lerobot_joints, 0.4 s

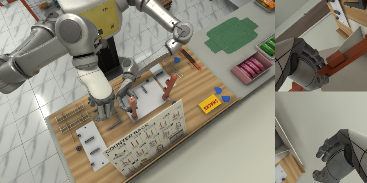R joints 99 60 -58 109 68 -106 39, 655 -235 1246, 11 -48 -87, 98 21 1, 30, tips 15 27 134, 25 74 136, 6 74 135, -11 74 131. L joints 78 32 -95 111 -26 -60 23, 646 -115 989, 100 -2 -2, 2 100 3, 14, tips 16 -35 134, 24 -65 135, 7 -65 135, -11 -65 131. Torso joints 630. Base. Camera 839 -190 1701, -33 19 -92, 54 84 -2
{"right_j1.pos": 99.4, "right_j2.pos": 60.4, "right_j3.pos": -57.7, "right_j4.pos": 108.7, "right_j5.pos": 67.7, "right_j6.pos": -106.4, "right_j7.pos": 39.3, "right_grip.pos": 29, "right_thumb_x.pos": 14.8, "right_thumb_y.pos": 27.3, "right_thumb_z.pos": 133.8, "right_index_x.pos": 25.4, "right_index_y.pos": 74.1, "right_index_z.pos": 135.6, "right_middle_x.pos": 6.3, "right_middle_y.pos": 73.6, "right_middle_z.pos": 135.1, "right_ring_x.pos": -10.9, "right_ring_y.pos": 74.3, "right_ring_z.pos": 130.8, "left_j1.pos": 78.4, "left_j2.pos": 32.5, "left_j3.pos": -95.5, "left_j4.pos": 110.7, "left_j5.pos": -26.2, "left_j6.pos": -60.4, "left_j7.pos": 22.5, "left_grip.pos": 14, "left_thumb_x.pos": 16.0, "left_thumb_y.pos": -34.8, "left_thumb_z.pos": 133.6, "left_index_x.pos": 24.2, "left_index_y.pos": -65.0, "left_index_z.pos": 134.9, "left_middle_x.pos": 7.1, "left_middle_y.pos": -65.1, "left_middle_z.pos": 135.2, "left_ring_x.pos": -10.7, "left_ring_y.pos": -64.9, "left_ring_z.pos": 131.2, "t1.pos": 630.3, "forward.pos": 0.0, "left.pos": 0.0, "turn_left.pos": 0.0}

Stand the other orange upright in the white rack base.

{"right_j1.pos": 99.4, "right_j2.pos": 60.4, "right_j3.pos": -57.7, "right_j4.pos": 108.8, "right_j5.pos": 67.8, "right_j6.pos": -106.4, "right_j7.pos": 39.3, "right_grip.pos": 29, "right_thumb_x.pos": 14.7, "right_thumb_y.pos": 27.0, "right_thumb_z.pos": 133.8, "right_index_x.pos": 25.4, "right_index_y.pos": 74.8, "right_index_z.pos": 135.6, "right_middle_x.pos": 6.3, "right_middle_y.pos": 73.6, "right_middle_z.pos": 135.1, "right_ring_x.pos": -10.9, "right_ring_y.pos": 74.3, "right_ring_z.pos": 130.8, "left_j1.pos": 77.2, "left_j2.pos": 32.0, "left_j3.pos": -95.7, "left_j4.pos": 109.8, "left_j5.pos": -27.6, "left_j6.pos": -60.2, "left_j7.pos": 22.8, "left_grip.pos": 0, "left_thumb_x.pos": 17.0, "left_thumb_y.pos": -64.8, "left_thumb_z.pos": 120.6, "left_index_x.pos": 22.0, "left_index_y.pos": -46.0, "left_index_z.pos": 127.0, "left_middle_x.pos": 6.0, "left_middle_y.pos": -55.4, "left_middle_z.pos": 131.0, "left_ring_x.pos": -11.5, "left_ring_y.pos": -60.1, "left_ring_z.pos": 129.4, "t1.pos": 630.4, "forward.pos": 0.0, "left.pos": 0.1, "turn_left.pos": 0.0}
